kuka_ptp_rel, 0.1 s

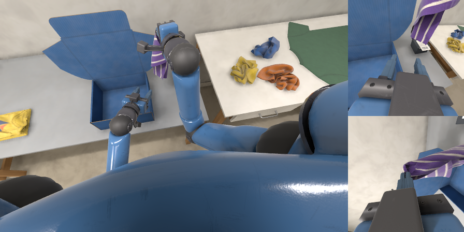R joints -25 23 143 -17 -94 94, 552 -61 1264, 94 13 -31, -31 -4 -95, 2. L joints -20 -17 136 6 -53 -6, 478 52 1032, 83 -39 -40, -43 -90 0, 50. Torso joints 692. Base. Camera 87 -12 1594, 39 -8 -92, -20 -98 0

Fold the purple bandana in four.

R: PTP_REL {A1 -0.01, A2 -0.05, A3 0.07, A4 -0.01, A5 -0.01, A6 0.00}
R: GRIP(3.4)
L: PTP_REL {A1 -5.17, A2 0.99, A3 -1.26, A4 -10.17, A5 0.86, A6 9.35}
